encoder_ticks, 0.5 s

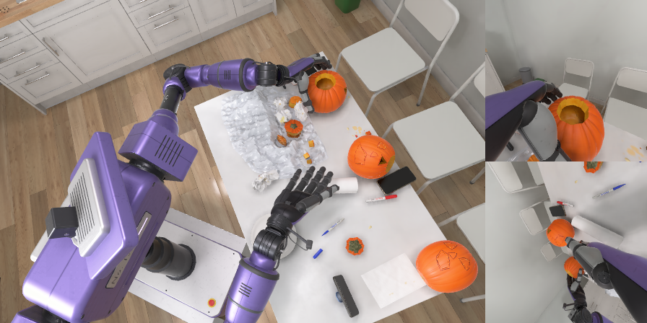R joints 75 -8 -76 86 59 -25 174, 616 530 331, -5 90 44, 21 44 -88, 52, tips 97 182 130, 47 251 170, 8 268 179, -31 254 170, -70 215 149. L joints -43 53 63 121 36 -74 100, 493 990 107, 57 1 -82, 3 -100 0, 168, tips 27 44 201, 37 -206 201, 7 -207 202, -22 -208 196, -49 -204 162. Torso joints 314. Camera 754 65 1489, -30 30 -91, 90 40 -17
2903,1958,1189,3027,2719,1762,4026,52,97,182,130,47,251,170,8,268,179,-31,254,170,-70,215,149,1563,2645,2766,3422,2453,1205,3183,168,27,44,201,37,-206,201,7,-207,202,-22,-208,196,-49,-204,162,314

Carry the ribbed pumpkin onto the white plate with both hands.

2904,1958,1188,3026,2722,1764,4023,52,97,182,130,47,251,169,8,268,179,-31,254,170,-70,215,149,1578,2661,2703,3400,2412,1233,3227,168,27,44,201,37,-207,200,7,-207,202,-22,-207,196,-49,-204,162,314
